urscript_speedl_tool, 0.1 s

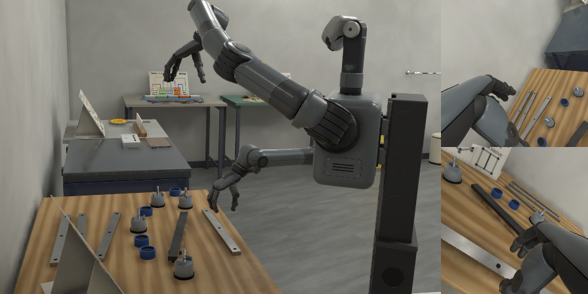R 32 623 1750, 2 100 -8, -97 0 -26, 49, tips 17 14 124, 27 80 125, 6 80 125, -16 80 121. L -112 146 1699, 0 100 0, 95 0 -31, 96, tips 17 13 122, 29 -106 123, 6 -107 125, -18 -107 121. Base. Camera 712, 1 22 98, 100 -3 0

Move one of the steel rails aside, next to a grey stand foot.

speedl(in_tool([0.024, 0.047, 0.098, 0.00, 0.00, 0.00]), a=5) # right
rq_move(123) # right
set_thumb([0.000, 0.000, 0.000]) # right
set_index([0.000, 0.000, 0.000]) # right
set_middle([0.000, 0.000, 0.000]) # right
set_ring([0.000, 0.000, 0.000]) # right
speedl(in_tool([0.000, 0.000, 0.000, 0.00, 0.00, 0.00]), a=5) # left
rq_move(0) # left
set_thumb([0.000, 0.000, 0.000]) # left
set_index([0.000, 0.000, 0.000]) # left
set_middle([0.000, 0.000, 0.000]) # left
set_ring([0.000, 0.000, 0.000]) # left
set_base([0.000, 0.000, 0.00])
